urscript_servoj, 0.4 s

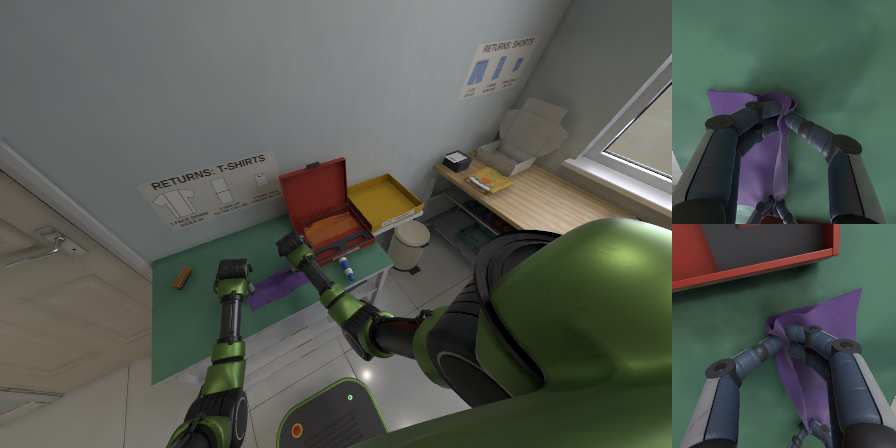R joints -15 17 82 -12 -64 -160, 615 -93 796, -5 0 -100, -100 5 5, 4, tips 0 -11 143, 12 10 144, -12 11 145. L joints -16 14 86 -14 -66 -158, 597 99 797, -5 0 -100, 100 8 -5, 3, tips 0 10 142, 12 -11 144, -12 -11 144. Torso joints 612. Base. Camera 105 -34 1615, 59 -29 -75, -43 -90 0
servoj([-0.2698, 0.3024, 1.4267, -0.2131, -1.1165, -2.7905]) # right
rq_move(246) # right
set_thumb([0.000, -0.011, 0.143]) # right
set_index([0.012, 0.010, 0.144]) # right
set_middle([-0.012, 0.011, 0.145]) # right
servoj([-0.2740, 0.2515, 1.5005, -0.2379, -1.1455, -2.7547]) # left
rq_move(248) # left
set_thumb([0.000, 0.010, 0.142]) # left
set_index([0.012, -0.011, 0.144]) # left
set_middle([-0.012, -0.011, 0.144]) # left
set_torso([0.612])
set_base([0.000, 0.000, 0.0000])

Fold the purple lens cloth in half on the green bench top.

servoj([-0.2688, 0.3091, 1.4318, -0.2115, -1.1297, -2.7945]) # right
rq_move(254) # right
set_thumb([0.000, -0.005, 0.141]) # right
set_index([0.012, 0.007, 0.143]) # right
set_middle([-0.012, 0.007, 0.143]) # right
servoj([-0.2721, 0.2567, 1.5059, -0.2351, -1.1582, -2.7602]) # left
rq_move(254) # left
set_thumb([0.000, 0.006, 0.141]) # left
set_index([0.012, -0.007, 0.143]) # left
set_middle([-0.012, -0.006, 0.143]) # left
set_base([0.000, 0.000, -0.0001])
